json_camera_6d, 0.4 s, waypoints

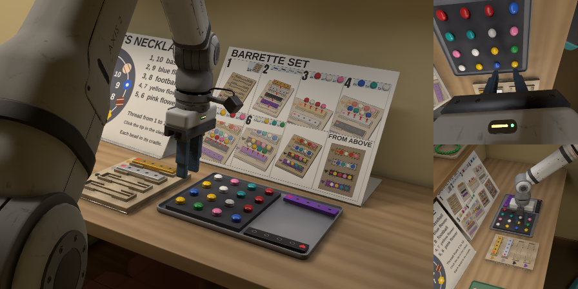R -55 46 953, -9 95 31, -47 24 -85, 32. Camera 419, 8 -95 -31
{"arm": {"position": [-0.055, 0.046, 0.953], "rotation": [0.877, 0.222, -0.427, -0.473, 0.237, -0.849], "gripper": 0.032}}

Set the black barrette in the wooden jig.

{"arm": {"position": [0.066, 0.093, 0.854], "rotation": [0.886, 0.212, -0.412, -0.456, 0.237, -0.858], "gripper": 0.032}}
